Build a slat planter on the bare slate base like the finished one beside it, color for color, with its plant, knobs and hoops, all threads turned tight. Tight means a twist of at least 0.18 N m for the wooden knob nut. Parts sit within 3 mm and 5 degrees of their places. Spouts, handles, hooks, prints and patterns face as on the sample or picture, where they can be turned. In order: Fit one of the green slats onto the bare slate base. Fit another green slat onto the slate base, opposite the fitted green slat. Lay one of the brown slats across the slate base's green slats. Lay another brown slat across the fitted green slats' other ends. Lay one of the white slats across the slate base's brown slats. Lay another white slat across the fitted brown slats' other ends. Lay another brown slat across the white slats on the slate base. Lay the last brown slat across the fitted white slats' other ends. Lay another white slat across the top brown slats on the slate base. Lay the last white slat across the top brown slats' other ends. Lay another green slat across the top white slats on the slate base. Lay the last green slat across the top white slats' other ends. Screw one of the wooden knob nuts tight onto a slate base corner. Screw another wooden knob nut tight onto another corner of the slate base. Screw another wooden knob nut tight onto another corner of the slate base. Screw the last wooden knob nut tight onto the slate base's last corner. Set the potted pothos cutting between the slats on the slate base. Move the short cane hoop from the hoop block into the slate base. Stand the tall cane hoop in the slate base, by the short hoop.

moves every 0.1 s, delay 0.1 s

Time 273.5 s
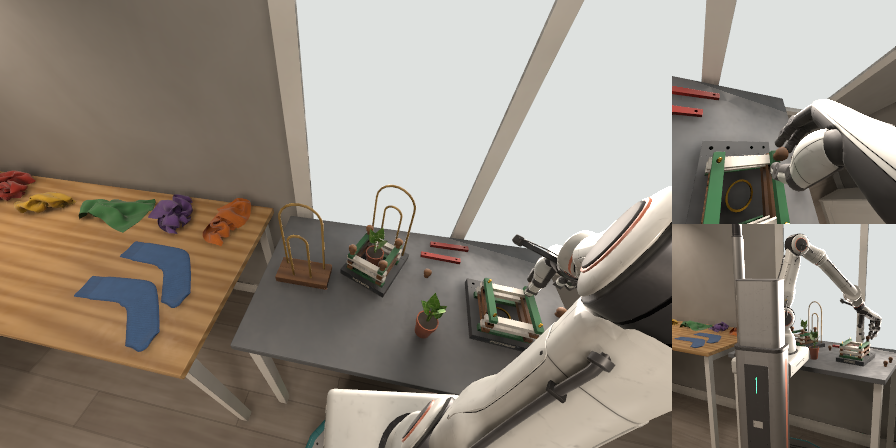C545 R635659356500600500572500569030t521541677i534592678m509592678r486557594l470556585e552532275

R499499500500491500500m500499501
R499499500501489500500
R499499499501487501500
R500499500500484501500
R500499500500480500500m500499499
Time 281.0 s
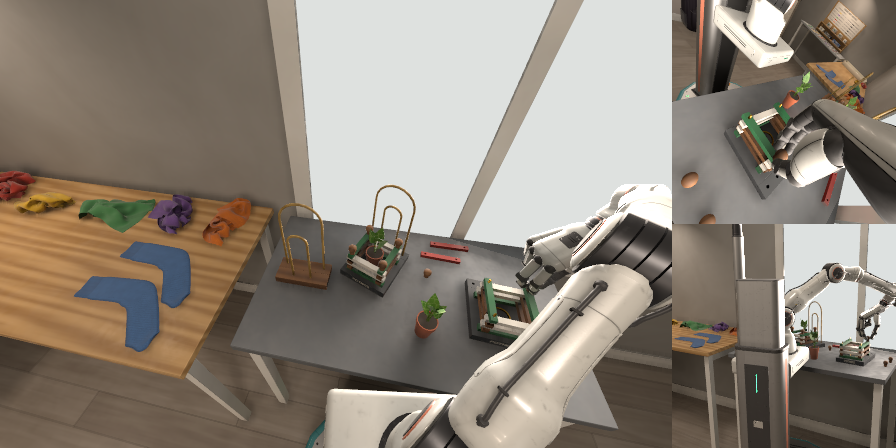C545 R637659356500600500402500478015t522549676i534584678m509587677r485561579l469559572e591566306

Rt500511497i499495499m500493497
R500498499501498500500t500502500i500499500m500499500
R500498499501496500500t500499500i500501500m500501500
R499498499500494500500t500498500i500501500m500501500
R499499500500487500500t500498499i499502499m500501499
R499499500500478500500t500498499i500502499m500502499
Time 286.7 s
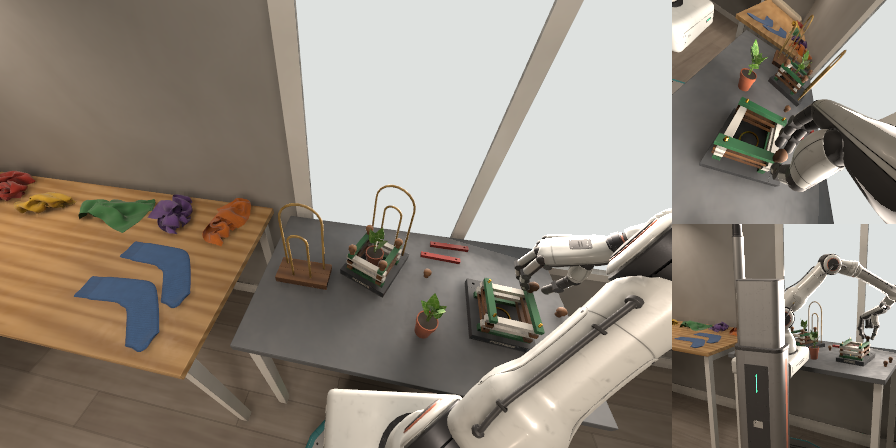C545 R636659356500600500410500544029t521541676i534592678m509591678r486557594l470555585e588555294

Rt500503501i500497501m500500499
R499499498500502500500t500503500i500497500m500501499
R499499498500505500500t500504500i500496500
R499499499500514499500t500505500i500494500
R498499499500524499500
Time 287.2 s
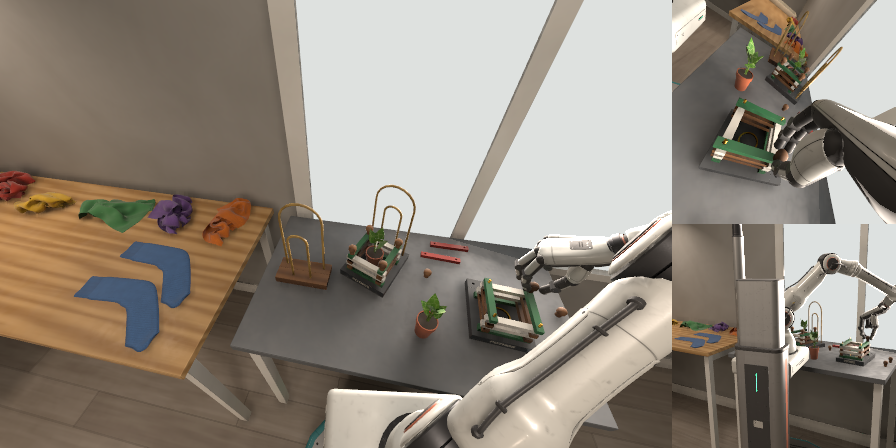C545 R636659355500600500413500550020t521547677i534586678m509590678r486557594l470555585e588554293

R497499499500536500500t500503499i499499500m500498500
R497499499501545499500t501513496i498495498m500494498r500501497l500501497
R497498499501549499500t503522492i498491496m500489496r500500496l501500496
R497498499501550499500t503525491i498489495m499488495r500500496l501501496
R497498500501549498500t504525491i498488496m499487495r500500496l501501496
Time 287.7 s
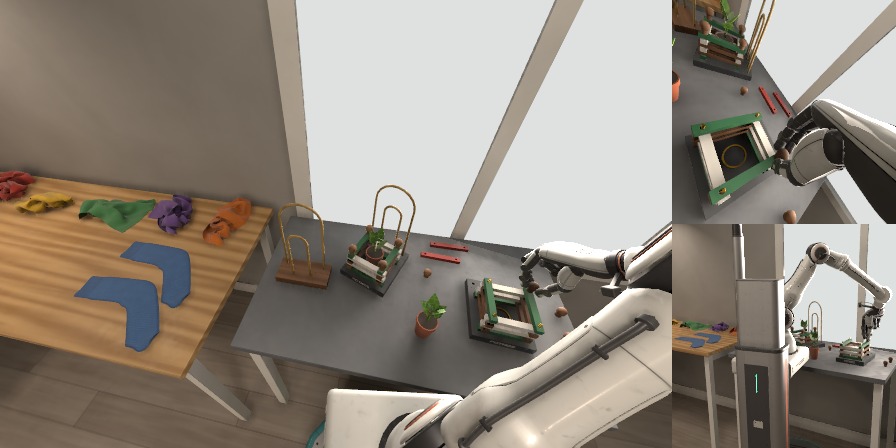C545 R636659355498600499474500596015t521550676i534584678m509590678r486557591l470556581e576542283

R497498500500546498500r500500496l501501496
R497498500500540498500r500501496
R498498500500532498500r500501496l500501497
R498498499500526498500r500501496l500501497
R499499499499520498500
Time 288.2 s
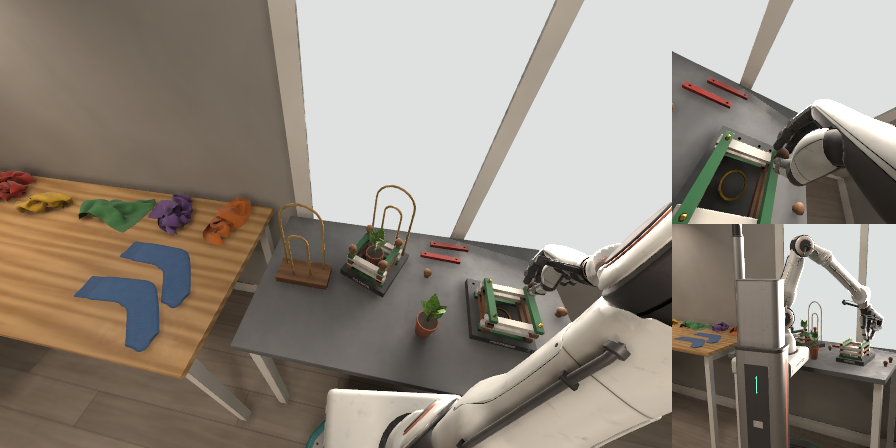C545 R635659356499600500543500591014t521551676i534584678m508590678r486558585l470557577e558533276

R499499499499516499500t503523492m500486495r499501497l500501497
R499499498499513499500
R499499498499511499500
R499499498499510499500t502522492i497487495r500502498l500501499
R499499497499509500500
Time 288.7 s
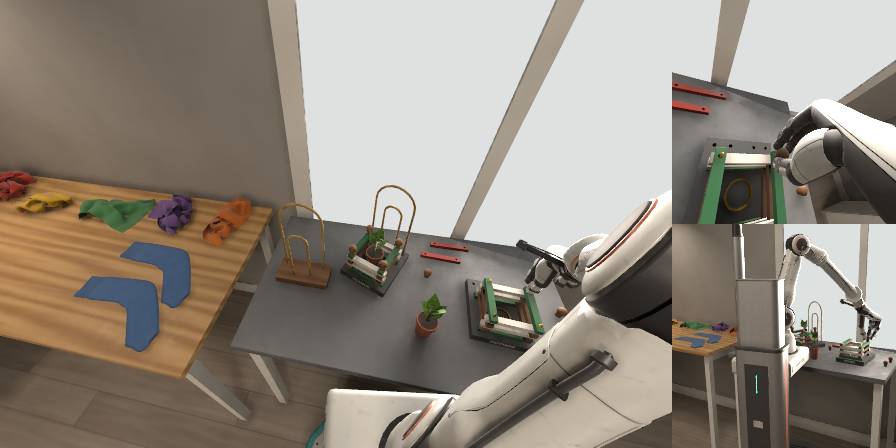C545 R635659356500600501569500572014t522551676i534584678m509590678r486559581l469559573e553532275

R500499497499508500500
R500499497499509500500
R500499497499509500500
R500499497499510499500
R500499497499511499500
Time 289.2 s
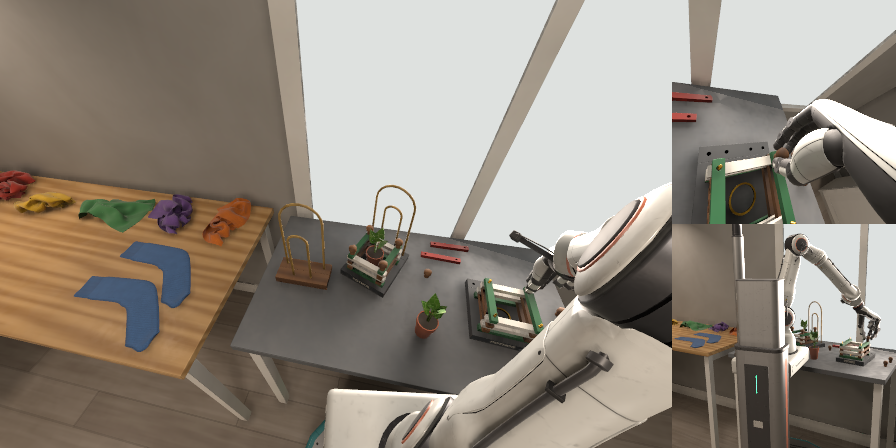C545 R635659356500600501579500561014t522551676i534584678m509590678r486560580l469560572e552532275

R500499497499514500500
R500499497499518500500
R500499497499523500500
R501499497499531499500
R501498497499537499500
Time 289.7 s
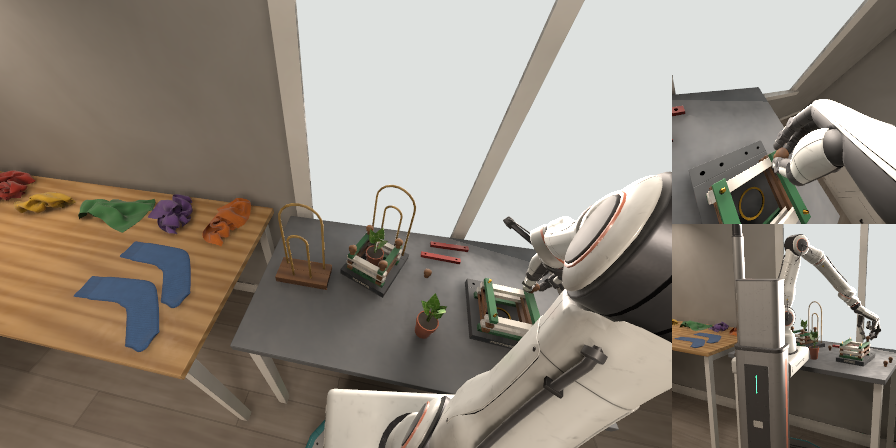C545 R635659357499600501596500529015t522551676i534584678m509590678r486560580l469560572e551532278

R500498498499535499500
R500498498499531500500
R500498498499530500500
R500498498498530500500
R500497498499530500500
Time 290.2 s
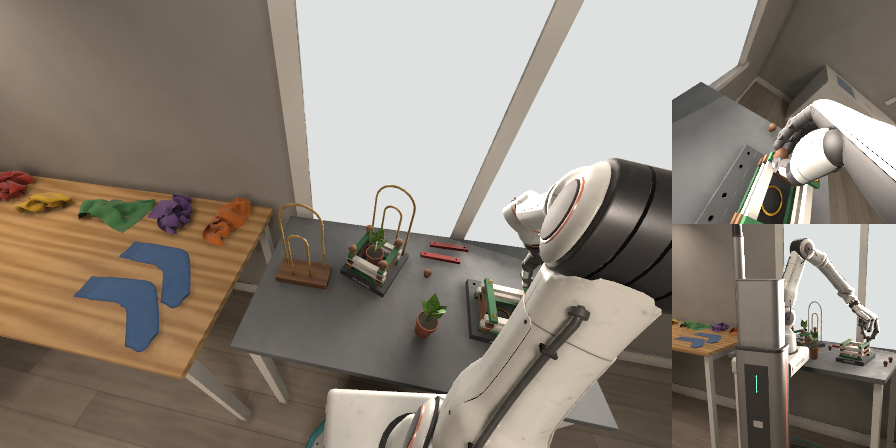C545 R635659357500600501596500473015t522551676i534584678m509589678r486560580l469560572e555536289

R499497499499529500500
R499497499499529500500
R499497500500529501500
R499497500500530501500
R499497500499529500500
